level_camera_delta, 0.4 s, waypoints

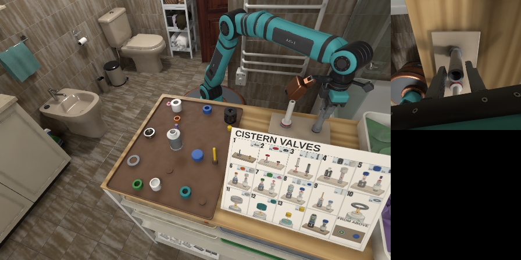R 432 606 587, 0 100 0, -15 0 -99, 36. Base. Camera 737, -8 74 66, 99 11 0

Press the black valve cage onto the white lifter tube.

R494470503500499500500 B500500500
